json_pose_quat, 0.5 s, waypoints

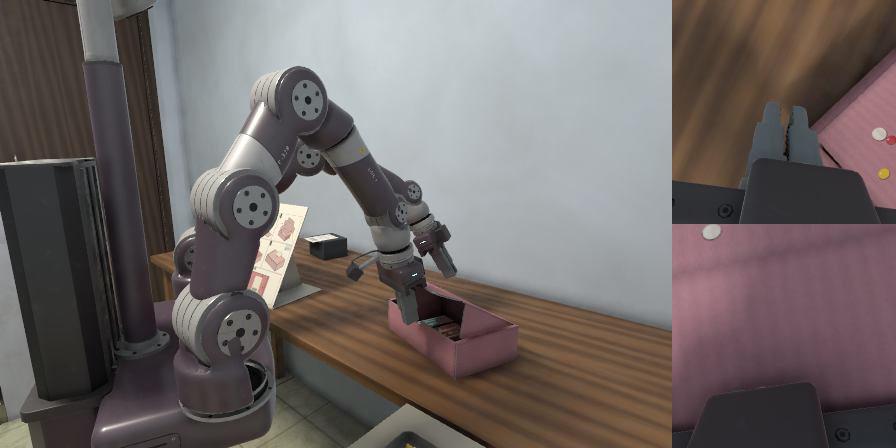R 430 -86 100, 24 0 -97, 3 -100 0, 0. L 645 64 116, 41 -28 -87, -78 -61 -16, 8. Base. Camera 20 -713 446, 37 91 -20, 92 -38 -3
{"right": {"position": [0.430, -0.086, 0.100], "rotation": [0.000, -0.993, -0.013, -0.121], "gripper": 0.000}, "left": {"position": [0.645, 0.064, 0.116], "rotation": [0.034, 0.860, -0.441, 0.254], "gripper": 0.008}, "base": [0.000, 0.000, 0.000]}

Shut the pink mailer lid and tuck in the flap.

{"right": {"rotation": [0.000, -0.993, -0.013, -0.120]}, "left": {"position": [0.668, -0.045, 0.088], "rotation": [0.030, 0.807, -0.529, 0.261], "gripper": 0.000}}
